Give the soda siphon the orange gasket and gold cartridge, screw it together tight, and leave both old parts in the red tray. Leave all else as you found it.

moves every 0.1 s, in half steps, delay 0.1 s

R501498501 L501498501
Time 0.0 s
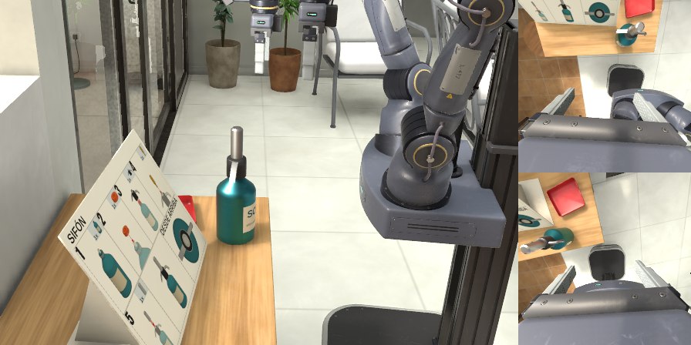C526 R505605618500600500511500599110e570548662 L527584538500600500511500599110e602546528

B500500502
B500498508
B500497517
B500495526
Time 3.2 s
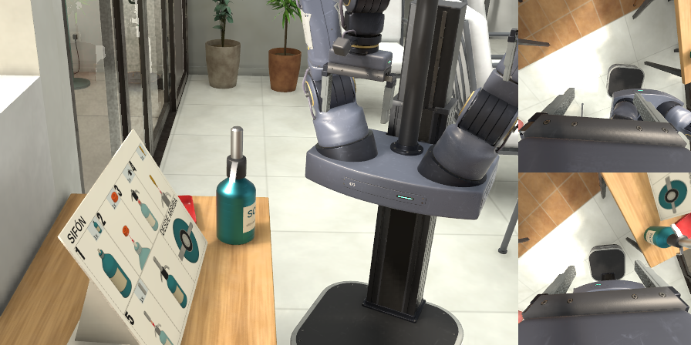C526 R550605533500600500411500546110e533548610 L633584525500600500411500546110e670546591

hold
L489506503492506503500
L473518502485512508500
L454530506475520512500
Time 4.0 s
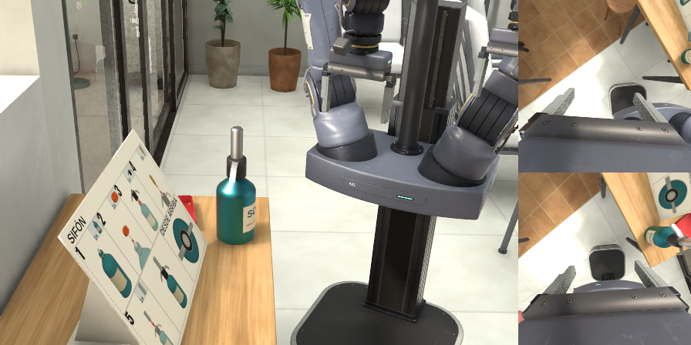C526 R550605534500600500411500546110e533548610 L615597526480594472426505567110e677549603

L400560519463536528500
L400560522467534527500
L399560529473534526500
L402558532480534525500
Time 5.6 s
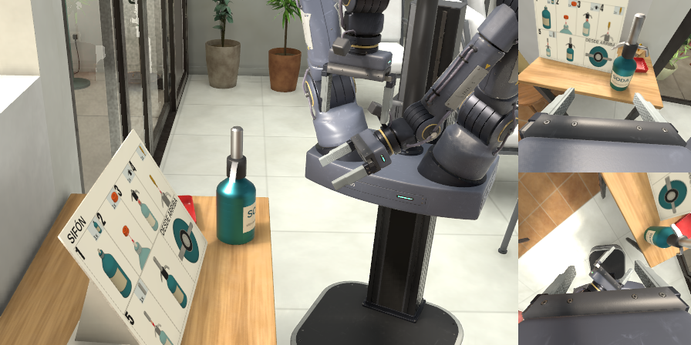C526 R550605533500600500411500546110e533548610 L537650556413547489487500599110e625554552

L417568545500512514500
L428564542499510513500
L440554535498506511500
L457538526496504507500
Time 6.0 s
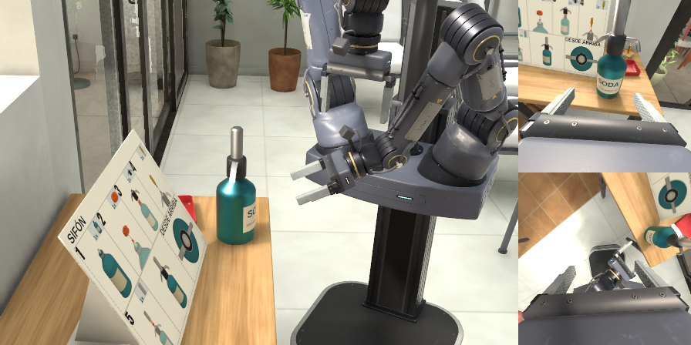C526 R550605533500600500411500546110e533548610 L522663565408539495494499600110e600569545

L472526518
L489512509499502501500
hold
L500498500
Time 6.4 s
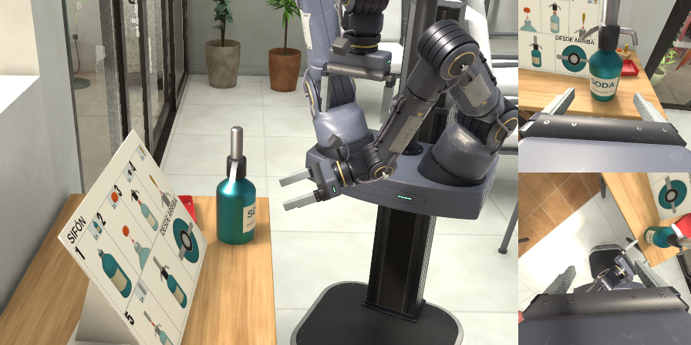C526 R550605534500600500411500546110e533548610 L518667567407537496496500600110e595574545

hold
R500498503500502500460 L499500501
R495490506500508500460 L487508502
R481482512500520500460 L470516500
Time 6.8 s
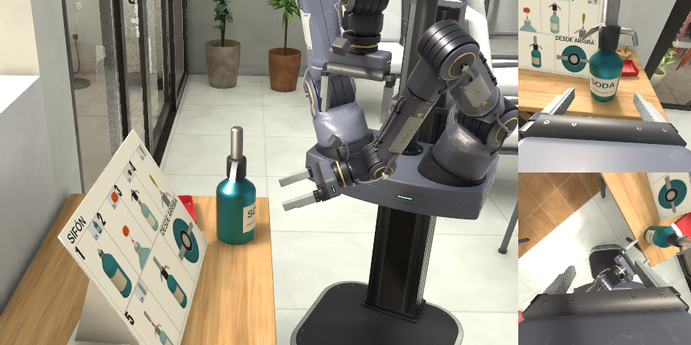C526 R550605534500600500413500549110e533548610 L517667567407537496496500600110e594574545

R454484526500546500500 L446526499
R431492539500570500460 L426534497
R418502547500588500467 L422528498
R417508548500600500500 L428516498
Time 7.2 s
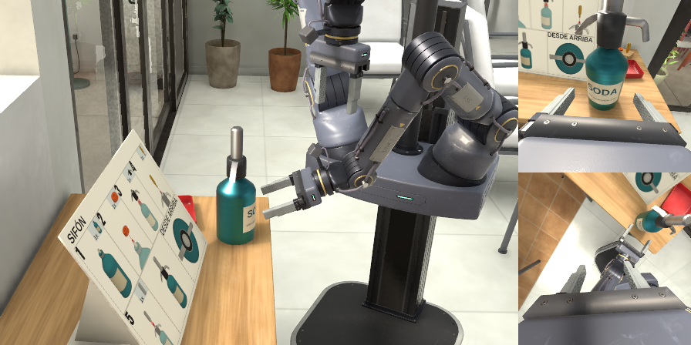C526 R537603541500600500443500582070e530546619 L503674566407538496496500600110e586582547

R421512547500604500500 L433506498
R424516544499604501500 L439504498
R426520541501602501500 L450502497
R428520539501604501500 L466500498
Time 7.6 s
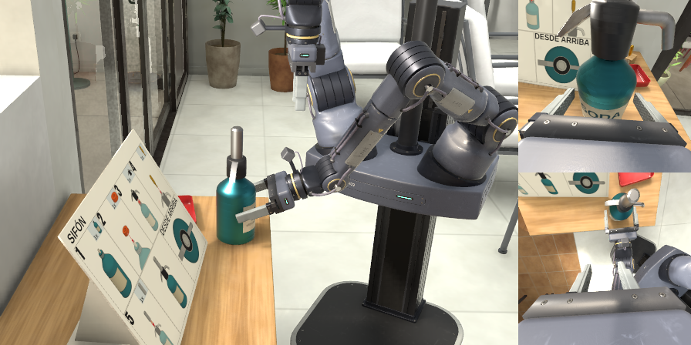C526 R520607550500600500516500599048e527544628 L490675566407538496496500600110e580586550

R429522541500604500500 L484498499
R427526544499606501500
R427530544500604500500
R426534541501598501500
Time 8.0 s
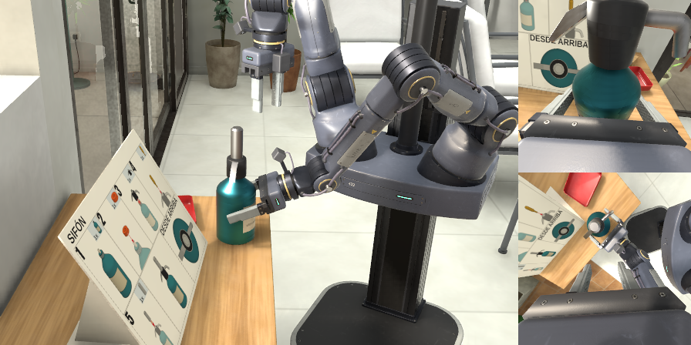C526 R504613559501600500580500560048e526544634 L487675566407538496496500600110e579587550

R432538538501584501500
R445540533500568500500
R464534524499548501500
R483524512499528501500
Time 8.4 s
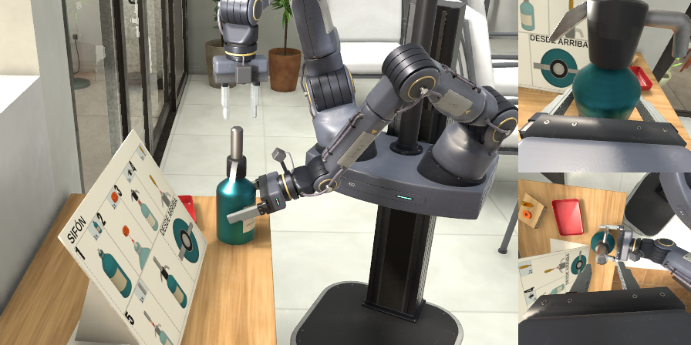C526 R492621566501600500599500513048e525544635 L487675566407538496496500600110e580587550

R496512504
R501502501501502501500
R503498500
hold
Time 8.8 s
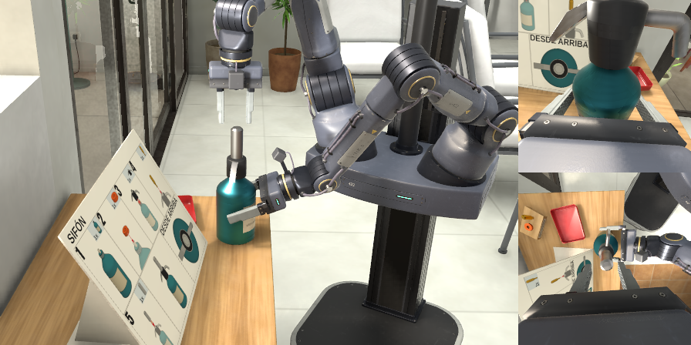C526 R491623566500600500600500508048e525544634 L488675566407538496496500600110e580587550

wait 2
R504496501
L504498501
hold
R504498501
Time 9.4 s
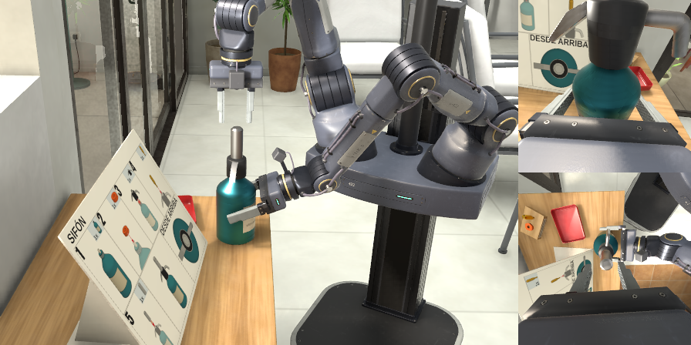C526 R491622566500600500600500508048e525544634 L488675566407538496496500600110e580587550

L501498501
hold
R506506500 L501498501500500500468
R508518500
R508536500499500499500
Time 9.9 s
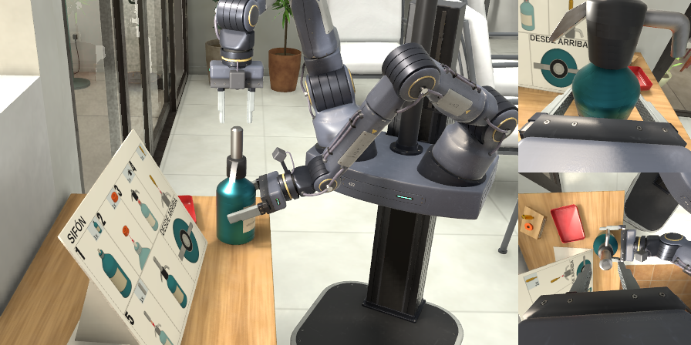C526 R491623566500600500600500508048e525544634 L488675566407538496496500600110e579587550

R506552500
R503554500
R503540500
R503524503
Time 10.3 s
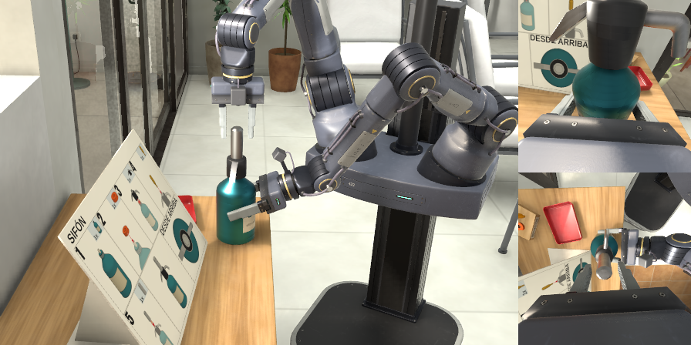C526 R492634566501600500600499509048e524545631 L488675566407538496496500600089e580586550

R503508503
hold
R503498500 L503500500
L503502500
L503504500
hold
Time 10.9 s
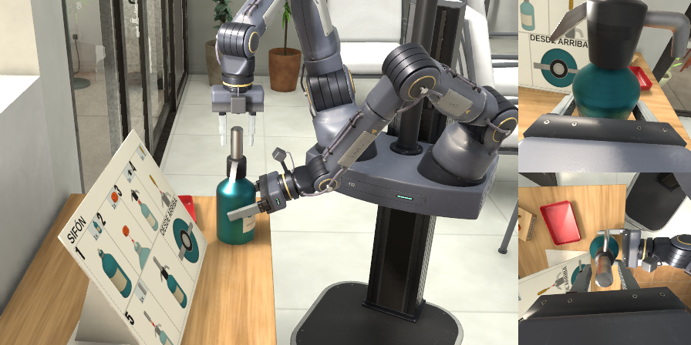C526 R492636566501600500600499508048e524545630 L488675566407538496496500600089e580587550

hold
R503498500500500500467
hold
hold
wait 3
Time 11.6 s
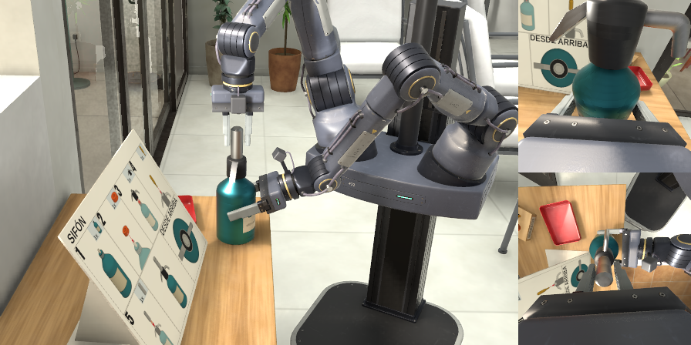C526 R492636566501600500600499508027e524545630 L488675566407538496496500600089e580587550

hold
hold
R501500501500508500500
R501500501500524500500
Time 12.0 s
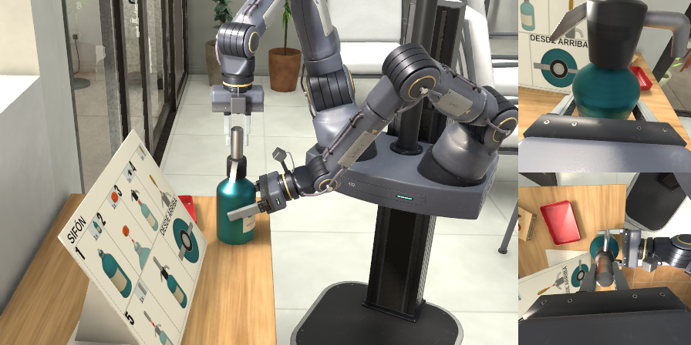C526 R492636566501600500600500507026e524545630 L488675566407538496496500600089e580587550

R504498501500532500500
R504498501501530501500
R501498501500522500500
R501500501500514500500
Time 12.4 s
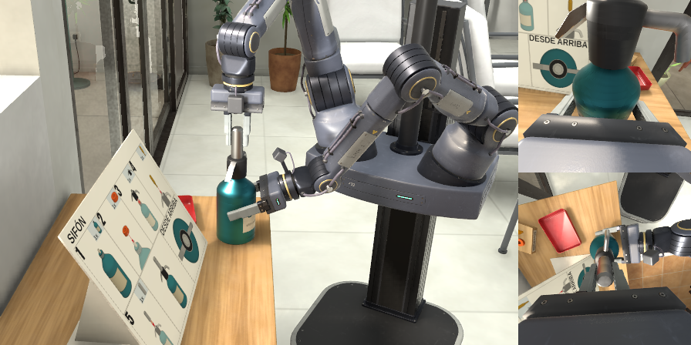C526 R492636566500600500599500489026e524545630 L488675566407538497497500600089e580587549

R501498501500496500500
R503498500500466500500 L503504500
R501498501500434500500
R501498501501408501500
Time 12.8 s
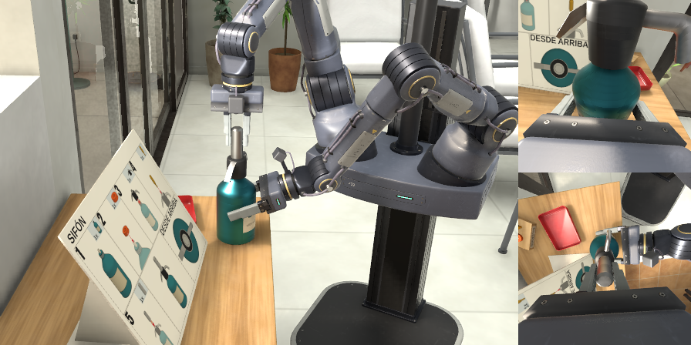C526 R492636566501600500599499511026e524545630 L488675566407538496495500600089e579587550

R503498503499396501500
R503498503499392501500
R503498500499390501500
R503498500500392500500
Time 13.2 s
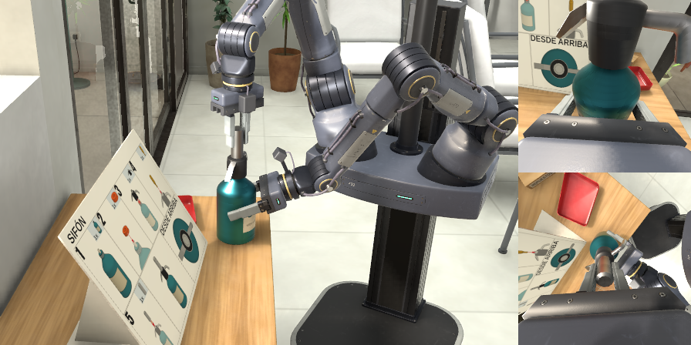C526 R492636566500600500564500577026e522546632 L488675566407537496496500600089e580587550

R503498500500390500500
R501498501499392501500
R503498503499394501500
R503498500500394500500
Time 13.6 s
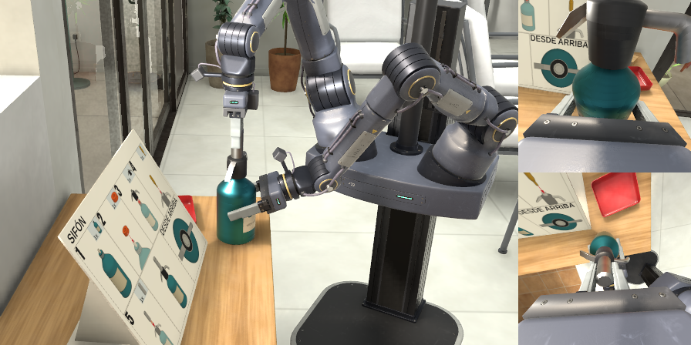C526 R492636566500600500490500600026e520546633 L488675566407537496496501600089e579587550

R503500500500392500500
R503500500499392499500
R503498503499394499500
R504498501499392499500
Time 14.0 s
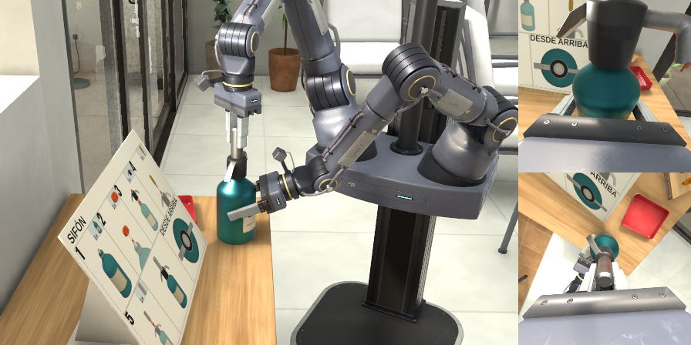C526 R492636566500600500423500563026e518547633 L488675566407538496496501600089e579586550

R504500501499392499500
R504500501499392499500
R503500503499392499500
R503500503499394499500
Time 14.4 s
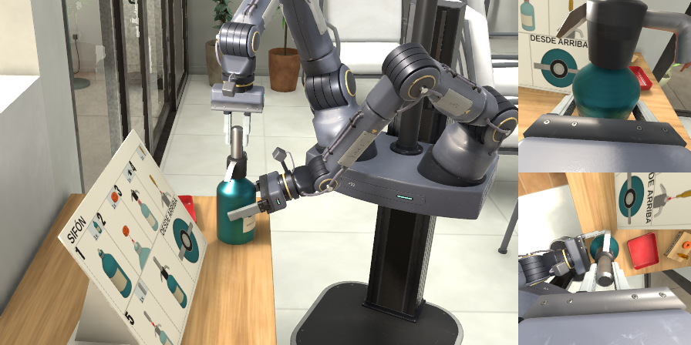C526 R492636566499600500401499489026e516548635 L488675566407538496496501600089e579586550

R503500503500392500500
R504500501501390499500
R501500501501392499500
R503500503501394499500
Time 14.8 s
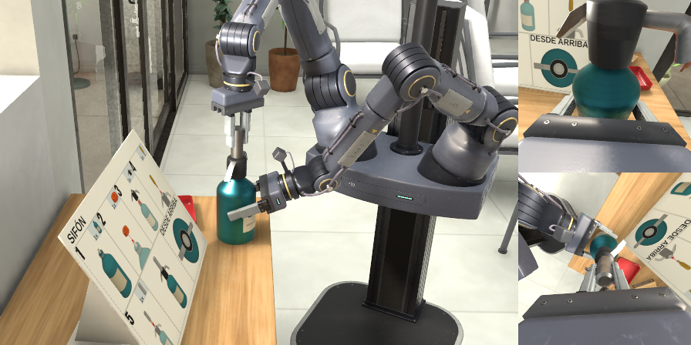C526 R492635565499600500438499422026e515548635 L488675566407538496496500600089e579586550

R503498503501394499500
R503500503501394499500
R503500503501392499500
R503498503501392499500
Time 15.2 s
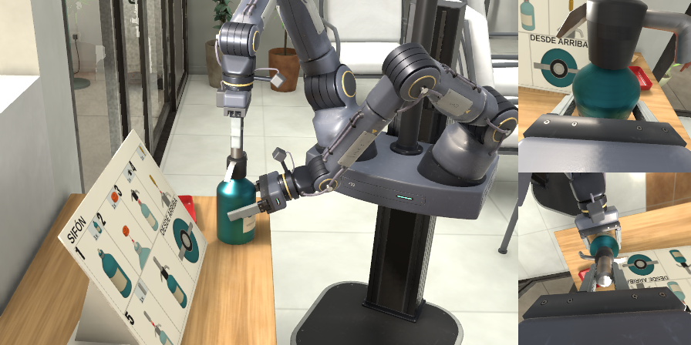C526 R492635566500600499511499401026e513549636 L488675566407538496496500600089e579587550

R503500503501392499500
R501500501500392500500
R501500501500402500500
R501500501501416501500
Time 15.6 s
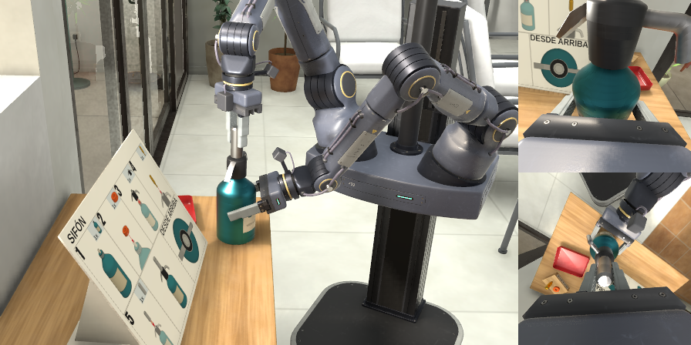C526 R492635566500600499577499436026e511550637 L488675566407538496496500600089e579587550

R501500501501444501500
R501500501500472500500
hold
hold
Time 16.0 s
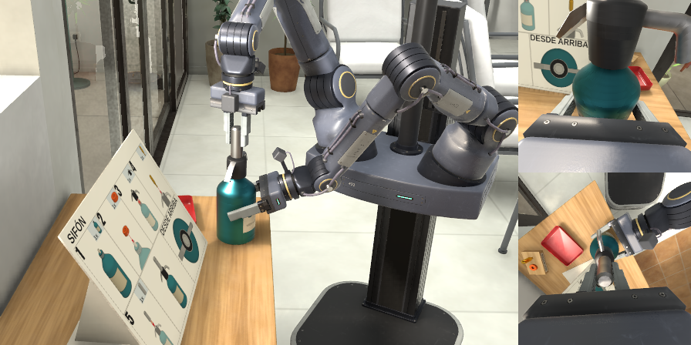C526 R492635566500600499591500458026e511550637 L488675566407538496496500600089e579587550

R501500501501502501510
hold
hold
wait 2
R503498500500500500500
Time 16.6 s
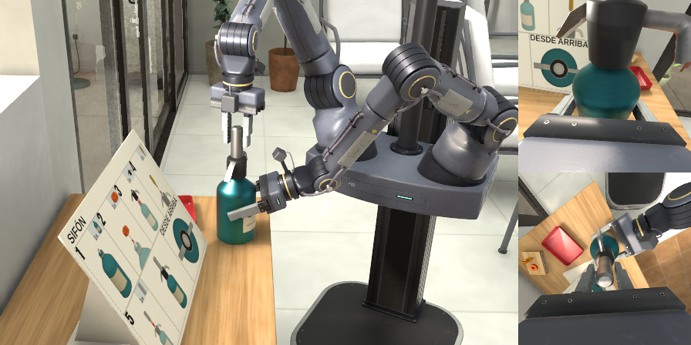C526 R492636566500600500591500458036e511550637 L488675566407538496496500600089e580587550

R503496500500504500500
R503498500500528500500
R501498501500556500500
R501498501500582500500
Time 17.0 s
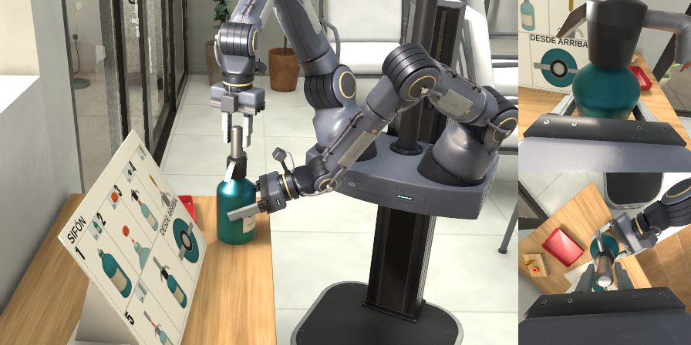C526 R492636566500600500584500446036e511550637 L488675566407538496496500600089e580587550

R503498500500602500500
R504498501500610500500
R504498501500610500500
R501498501500612500500
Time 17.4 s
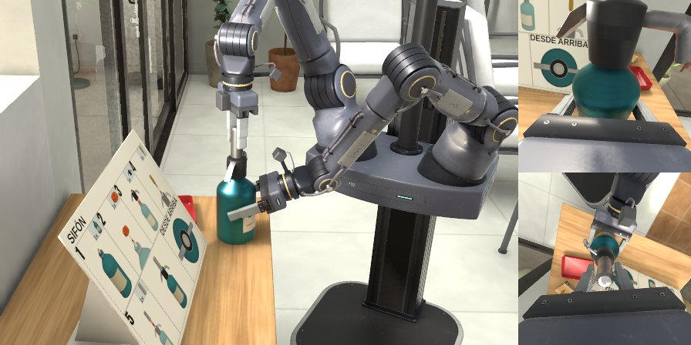C526 R492635566500600500527500404036e513549636 L488675566407538496496500600089e580587550

R501498501500610500500
R503498500500610500500
R503500500500608500500
R501500501500608500500
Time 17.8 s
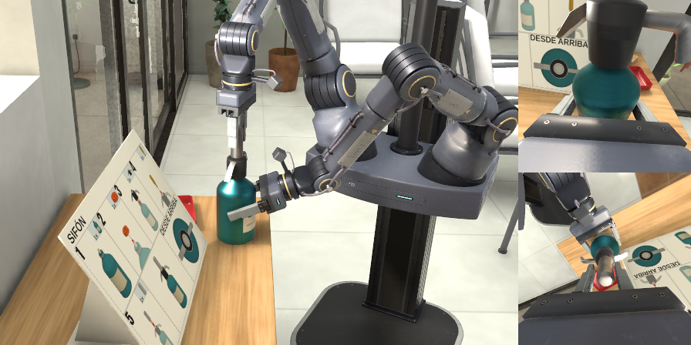C526 R492635566500600499449500414036e515548636 L488675566407538496496500600089e580587550

R501498501500610500500
R503498500501610499500
R503498500501610499500
R503498500500612500500
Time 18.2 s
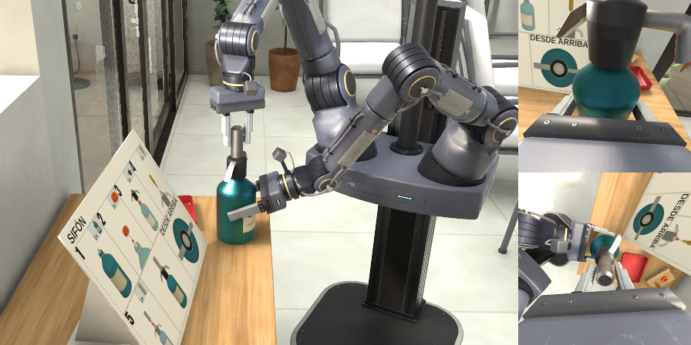C526 R492635566501600500403501477036e516548635 L488675566407538496496500600089e579587550

R501498501500610500500
R503498503500610500500
R501500501500610500500
R503500500500610500500
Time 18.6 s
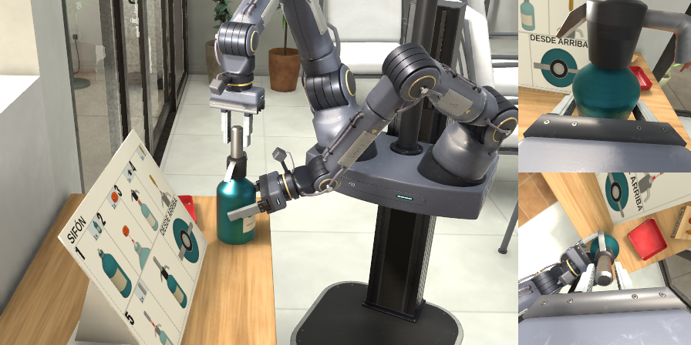C526 R492635566500600500416500554036e518547634 L488675566407538496496500600089e579587550

R503498500500610500500
R501498501500612500500
R501498501500610500500
R503498500500612500500
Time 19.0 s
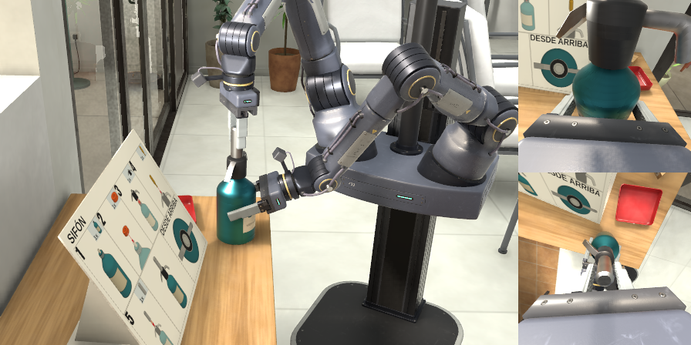C526 R492636566500600500481500598036e520546633 L488675566407538496496500600089e579587550

R503498500500610500500
R501498501500610500500
R501498501500612500500
R504498501500610500500
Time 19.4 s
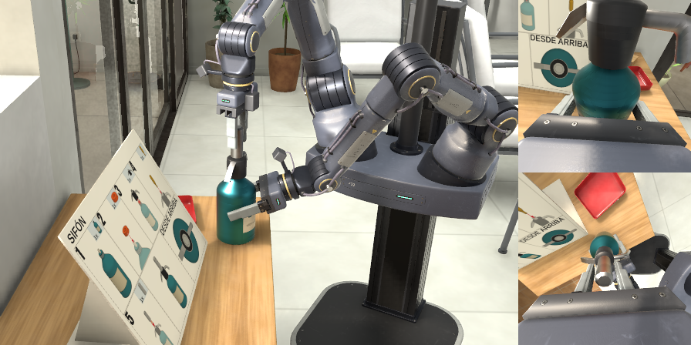C526 R492635566500600500558500582036e522546632 L488675566407538496496500600089e579587550

R503500503500610500500
R501500501500610500500
R503498500500606500500
R503498500500592500500
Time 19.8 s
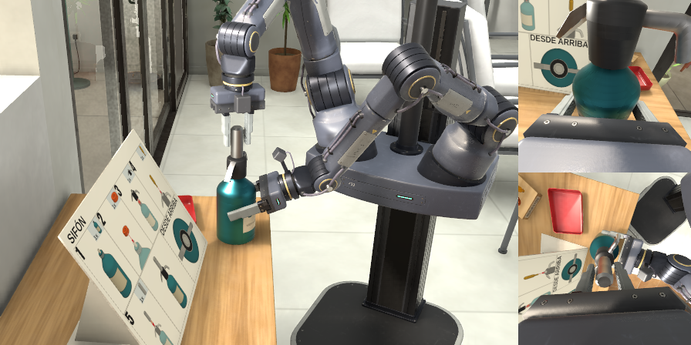C526 R492636566500600500599500515036e524545630 L488675566407538496496500600089e579587550

R501498501500572500500
R501498501500542500500
R501498501500516500500
hold
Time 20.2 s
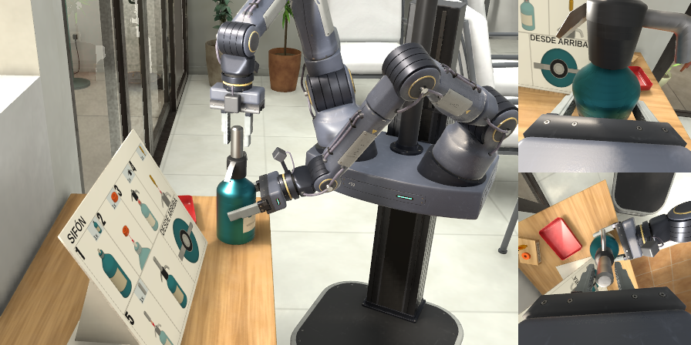C526 R492635566501600500596499471036e525545630 L488675566407538496496500600089e579587550

hold
R504498501500498500479
hold
hold
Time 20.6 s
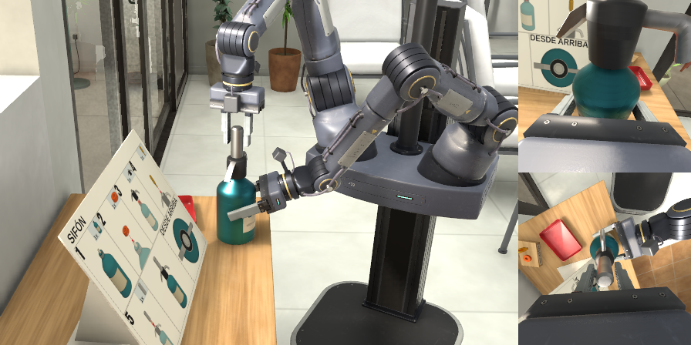C526 R492635566501600500596499471036e525545630 L488675566407538496496500600089e579587550

R501500501
hold
hold
R503500500499496501500
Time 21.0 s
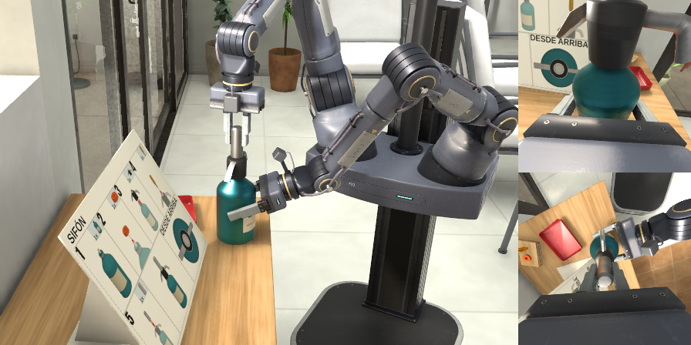C526 R492635566501600500596499471027e525545630 L488675566407538496496500600089e579587550

R503500500499472501500
R501500501500444500500
R501500501500418500500
R503498500499398501500
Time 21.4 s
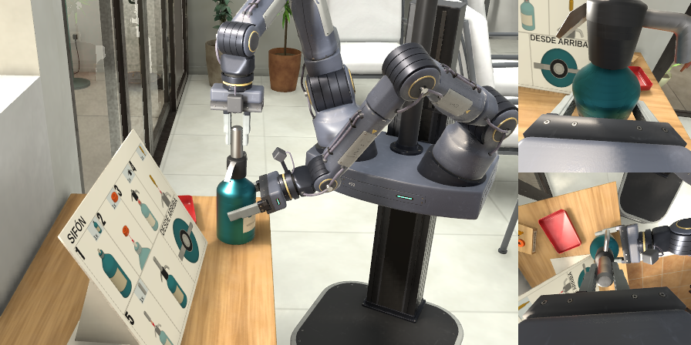C526 R492635566501600500600499507026e524545630 L488675566407538496496500600089e579587550

R503498500499390501500
R503500500499390501500
R503500500499390501500
R503500500497390500500
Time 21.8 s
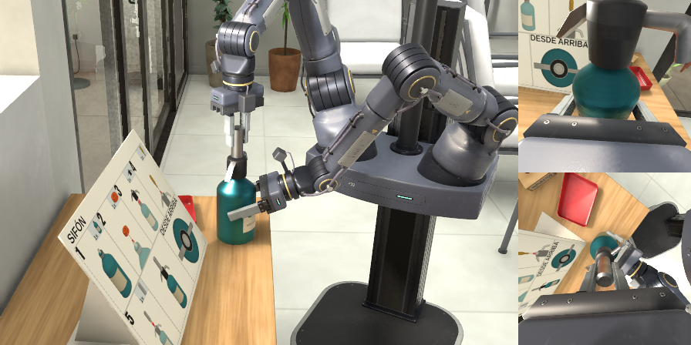C526 R492635566500600500564500577026e522546632 L488675566407537496496500600089e579587550

R503500500499392499500
R503500500499388499500
R504500501499388499500
R504500501499390499500
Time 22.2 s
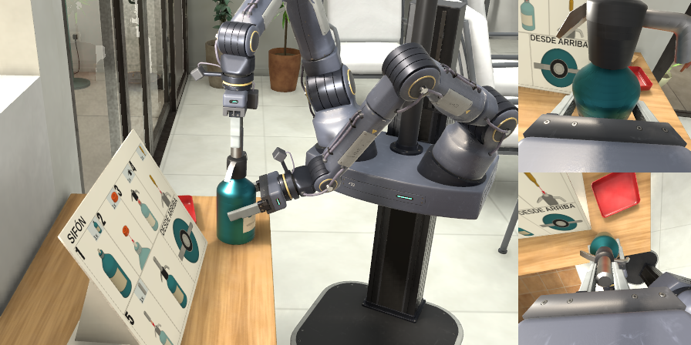C526 R492635566500600500489500599026e520546633 L488675566407538496496500600089e579587550

R504500501499390499500
R504500501499388499500
R504500501499388499500
R504500501499388499500
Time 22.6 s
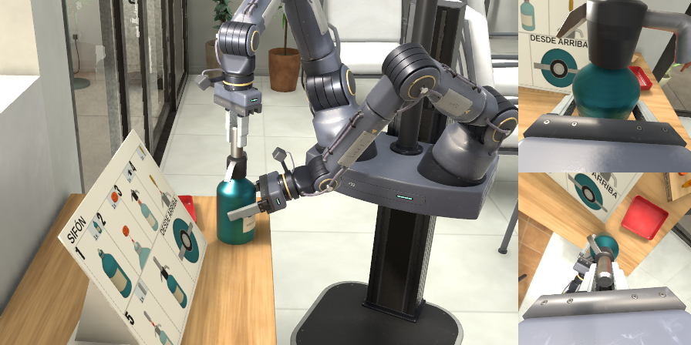C526 R492635566499600500421500561026e518547634 L488675566407538496496500600089e579587550

R504500501499390499500
R503500503500388500500
R503500503501392499500
R503500503501390499500
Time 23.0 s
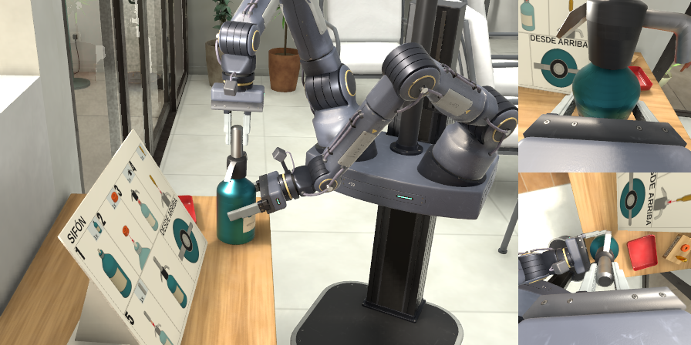C526 R492635565500600500401499485026e516548635 L488675566407538496496500600089e579586550

R503500503501390499500
R503500503500388500500
R503500503500390500500
R503500503501390499500
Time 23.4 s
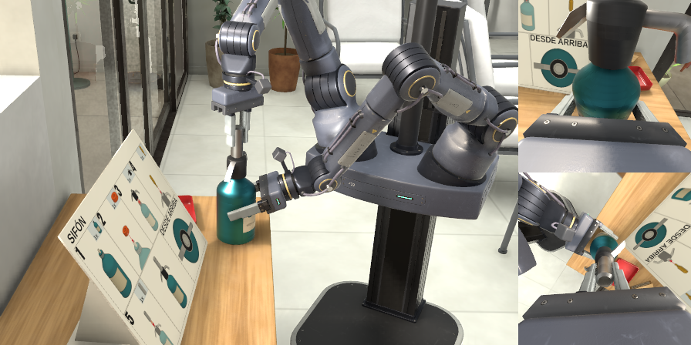C526 R492635566500600499442499419026e515548636 L488675566407538496496500600089e579587550

R503500503500388500500
R503500503500392500500
R501500501500392500500
R501500501501388501500
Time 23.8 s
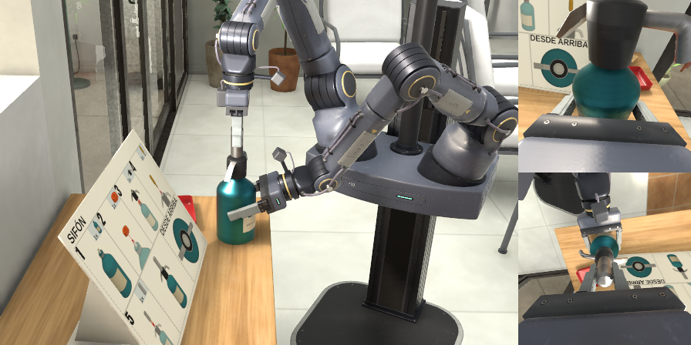C526 R492635566500600499519499402026e513549637 L488675566407538496496500600089e579587550

R501500501501390501500
R501500501500392500500
R501500501500404500500
R501500501500424500500
